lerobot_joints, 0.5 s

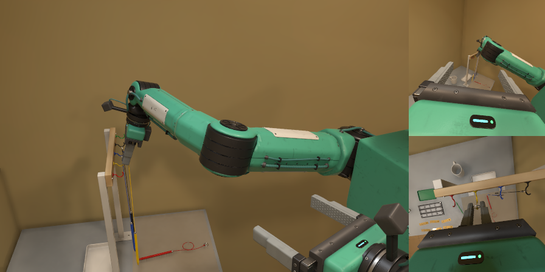R joints 108 -11 94 91 91 82 -70, 612 -564 1323, 33 -6 -94, -19 -98 -1, 16. L joints 58 29 -16 129 -93 65 7, 467 64 1541, 28 -96 -7, -96 -28 -1, 110. Torso joints 844. Camera 731 417 1895, -31 -83 -46, -94 35 0
{"right_j1.pos": 107.7, "right_j2.pos": -11.1, "right_j3.pos": 94.3, "right_j4.pos": 91.1, "right_j5.pos": 91.4, "right_j6.pos": 82.0, "right_j7.pos": -69.7, "right_grip.pos": 15, "left_j1.pos": 58.0, "left_j2.pos": 29.4, "left_j3.pos": -15.8, "left_j4.pos": 129.4, "left_j5.pos": -92.7, "left_j6.pos": 65.4, "left_j7.pos": 7.3, "left_grip.pos": 100, "t1.pos": 843.8}

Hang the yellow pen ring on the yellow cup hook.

{"right_j1.pos": 107.0, "right_j2.pos": -10.7, "right_j3.pos": 94.9, "right_j4.pos": 90.2, "right_j5.pos": 92.0, "right_j6.pos": 81.4, "right_j7.pos": -69.3, "right_grip.pos": 9, "left_j1.pos": 58.0, "left_j2.pos": 29.4, "left_j3.pos": -15.7, "left_j4.pos": 129.4, "left_j5.pos": -92.7, "left_j6.pos": 65.4, "left_j7.pos": 7.3, "left_grip.pos": 100, "t1.pos": 843.8}
